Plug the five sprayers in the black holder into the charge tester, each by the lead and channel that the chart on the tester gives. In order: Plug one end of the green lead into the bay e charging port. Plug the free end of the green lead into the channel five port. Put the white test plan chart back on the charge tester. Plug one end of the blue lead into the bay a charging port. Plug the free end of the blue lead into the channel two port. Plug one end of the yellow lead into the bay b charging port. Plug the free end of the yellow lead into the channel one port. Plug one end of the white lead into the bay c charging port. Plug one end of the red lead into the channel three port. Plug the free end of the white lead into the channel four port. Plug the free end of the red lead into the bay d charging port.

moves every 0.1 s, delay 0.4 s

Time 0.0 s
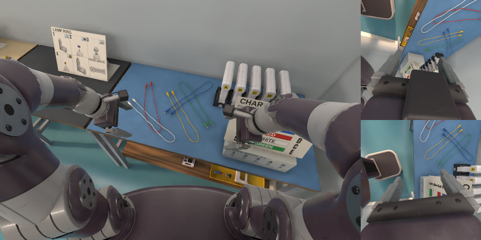C555 R537624323470590531509470595094e542531251 L451626337535590526492475596094e447530271 E499555

hold
R500497500 L500497500
R500490500e500491500 L500490500e500491500
R500482499e500482500 L500482499e500482500
R500476499e500477499 L500475499e500477499
R500473499e499478497 L500473499e501477497
R500474500e499478498 L500474500e501478498
R500478500e500479500 L500478500e500479500
R500479500e500479500 L501479500e500479501
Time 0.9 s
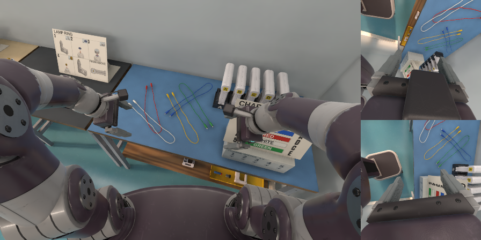C555 R537624323470590531509470595094e542531251 L451625337535590526492475596094e447530270 E499555

R500482500e501478502 L501482500e499479503
R500489500e501482505 L500489500e498483505
hold
hold
hold
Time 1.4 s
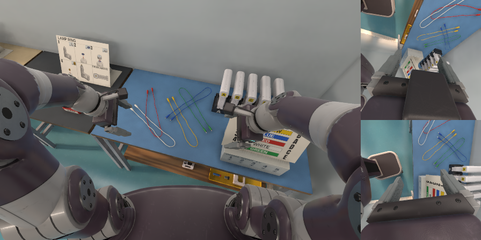C555 R537623323470590531509470595094e542531250 L451624337535590526492475596094e447530270 E499555

R501499499
hold
B500501498
B499503494
B498505488
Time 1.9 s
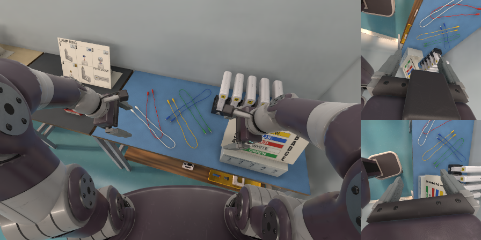C555 R537624323470590531509470595094e542531251 L451626337535590526492475596094e447530271 E499555

B497508482
B496511476
B495514470
B494517464
L499500499 B494519459
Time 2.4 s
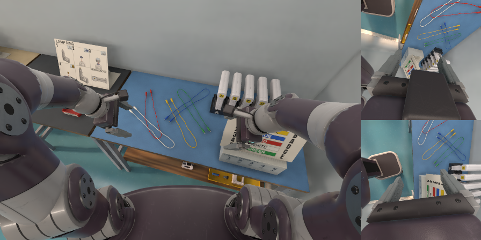C555 R537624323470590531509470595094e542531251 L451626337535590526492475596094e447530271 E499555

B493521453
B492524448
B492527443
B492529439
B491530434
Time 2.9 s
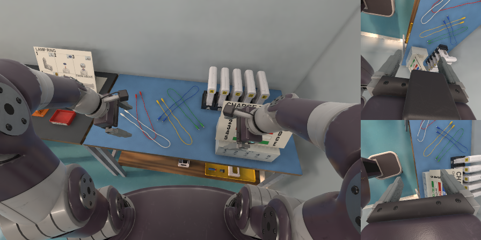C555 R537624323470590531509470595094e542531251 L451626337535590526492475596094e447530271 E499555

B490532430
B489534426
B489536423
B489537421
B489538418
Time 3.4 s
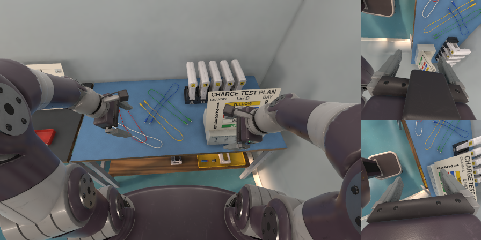C555 R537624323470590531509470595094e542531251 L451626337535590526492475596094e447530271 E499555

B489539415
B489540414
B488541413
B488541411
B488541411
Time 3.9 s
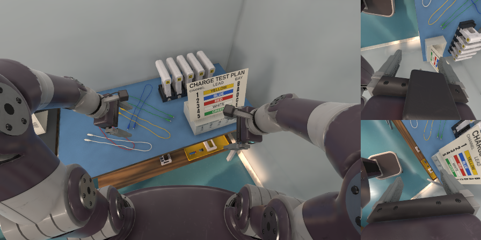C555 R537624323470590531509470595094e544531254 L451626337535590526492475596094e448530271 E499555

B489541412
B489541412
B489541412
B488540414
B488540416
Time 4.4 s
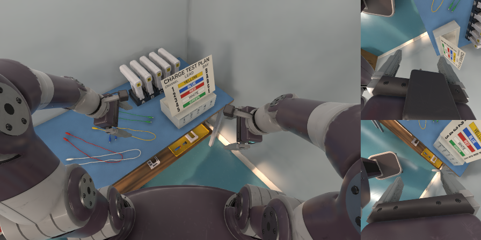C555 R537624323470590532509470595094e542531252 L451626337535590526492475596094e447530272 E499555

B489538418
B489537420
B490535423
B490534427
B490532431
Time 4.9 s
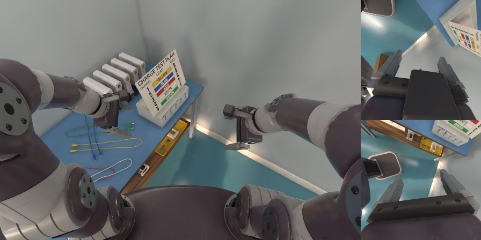C555 R537624323470590531509470595094e542531252 L451626337535590526492475596094e447530272 E499555

B490530435
B491528439
B492526444
B493524448
B493522453
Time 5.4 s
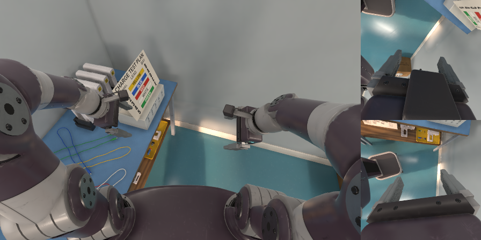C555 R537624323470590531509470595094e542531251 L451626337535590526492475596094e447530271 E499555

B494519459
B495516465
B496513471
B496511476
B497508482
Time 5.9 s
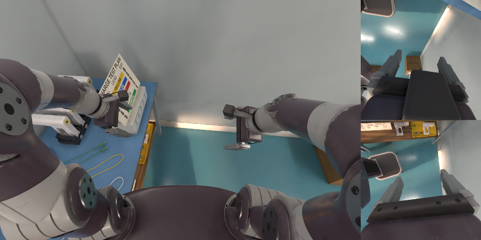C555 R538624323470590531509470595094e542531251 L451626337535590526492475596094e447530271 E499555

B498505489
B499502495
hold
hold
hold
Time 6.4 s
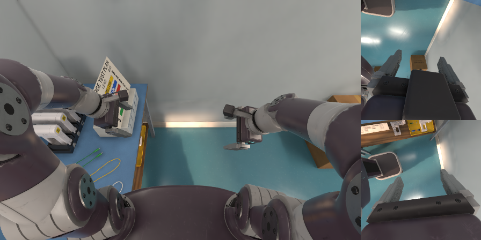C555 R538624323470590531509470595094e543531252 L451626337535590526492475596094e448530271 E499555

hold
hold
E505501
E523503
E553506
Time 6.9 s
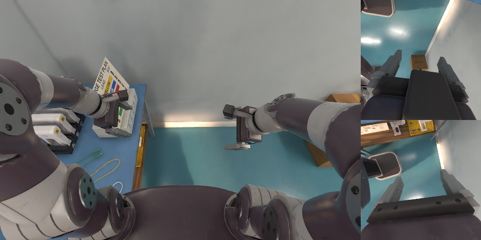C555 R537624323470590531509470595094e542531251 L451626337535590526492475596094e447530271 E499555

E587510
E617514
E638517
E647518
E642518
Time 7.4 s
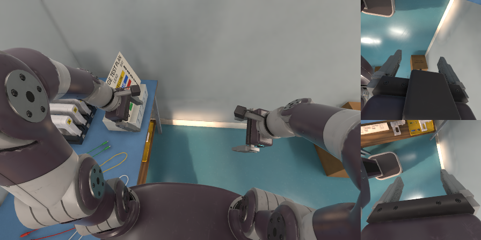C556 R553624315476590536525470592094e545530244 L470625344539590520509475596094e455530280 E509556

E625515
E596512
E560507
hold
hold
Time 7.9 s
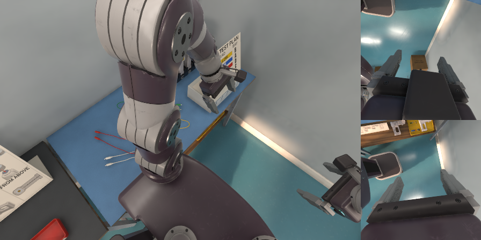C561 R594622259506590543580470552094e541529211 L551624336542590489571475566094e497528298 E551562

hold
hold
hold
hold
hold
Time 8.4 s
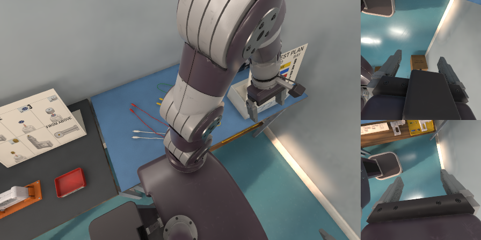C563 R597622239515590541589470534094e535528203 L572624323539590480583475550094e511528297 E563563

L499500502501500500500
L498503508503501501500
L497507517507503503500
L496511528510506505500
L495514539514508506500
L494517550518510507500
L493518559521512508500
L493518568524515508500
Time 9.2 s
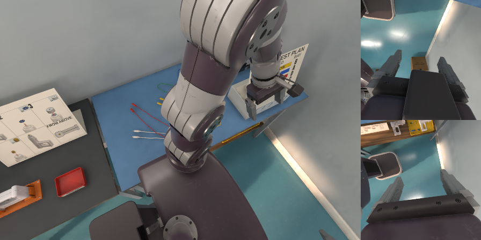C563 R597622239515590541589470534094e535528203 L571626328536592485585474545094e513528300 E563563

L494518575527519509500
L497518580528522509500
L501517582529526509500
L504517581529529509500
L509519577528533508500
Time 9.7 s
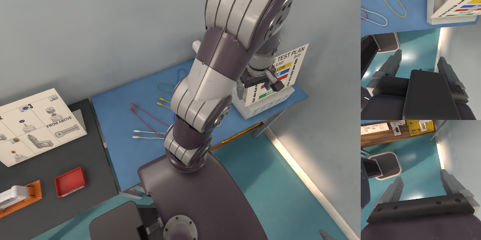C563 R597622239515590541589470534094e535528203 L567635358523597511596475516094e522533313 E563563

L513522569526536508500
L515526559524539507500
L515533546520542506500
Re500499500 L516537534517544505500e497545539
L513545517512543505500e494548535
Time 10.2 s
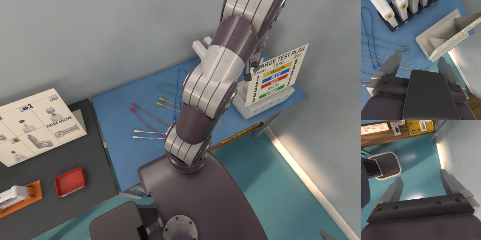C563 R597622239515590541589470534094e535528203 L569646398524586545591497458094e531548334 E563563

L507548503507539503500e494548531
Re500500500 L500550495502533503500e492547527
L493549492499527504500e492545524
L486550489496523506500e492543521
L479550486494521507500e492542517
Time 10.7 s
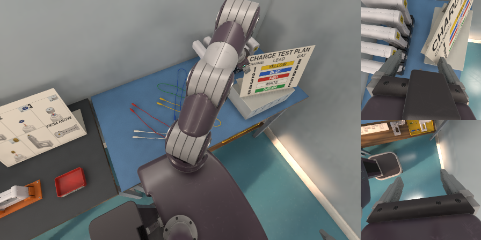C563 R597622239515590541589470534094e535528203 L577666416549577541536525410094e530570353 E563563

Re499501500 L473548484494519509500e490540512
L469544483494516510500
L468541482494514510500
L468537484494512510500
L470531486495510510500
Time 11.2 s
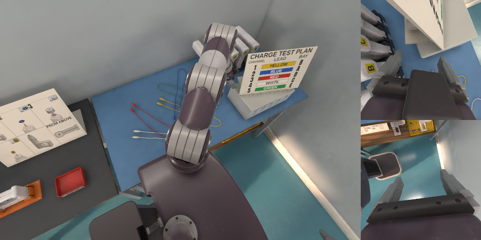C563 R597622239515590541589470534094e535528202 L571693411554584511490520403094e526593363 E563563

L473524489496508509500
L478518490497506507500
L484512493498504505500
L490507495499502503500
hold
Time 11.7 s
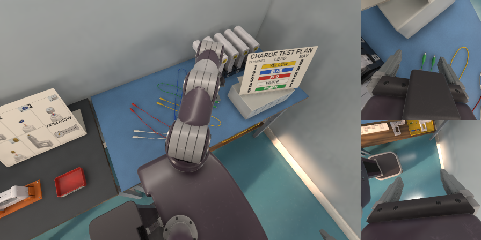C563 R597622239515590540589470534094e535528203 L553714403537592490464504407094e522608366 E563563

L499500498500500501500
L500499499
hold
hold
hold
